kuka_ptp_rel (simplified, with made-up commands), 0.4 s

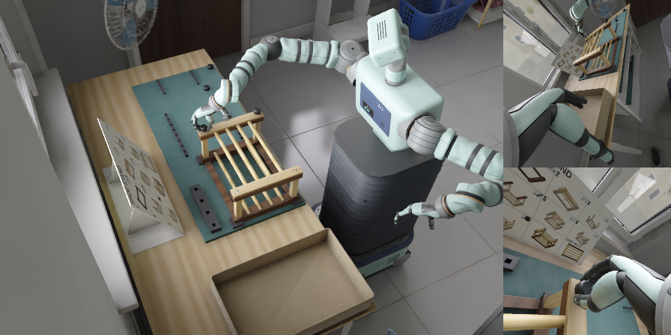R joints 99 52 -77 71 90 -94 102, 694 -235 202, 0 0 -100, 87 -50 0, 21, tips 12 23 104, 18 56 105, 3 57 104. L joints 123 144 -95 118 154 -95 -10, 299 463 281, 0 0 -100, -76 64 0, 81, tips 13 10 103, 18 -89 104, 3 -90 105. Torso joints 188. Base. Camera 1096 983 1489, -29 -58 -76, -90 43 1

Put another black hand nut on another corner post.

R: PTP_REL {A1 0.18, A2 -0.02, A3 0.09, A4 -0.10, A5 0.20, A6 -0.24, A7 -0.05}
R: GRIP(20.0)
R: SET_thumb({thumb_x -2.1, thumb_y -13.1, thumb_z 3.1})
R: SET_index({index_x 0.9, index_y 7.5, index_z 2.4})
R: SET_middle({middle_x -0.2, middle_y 5.7, middle_z 1.4})
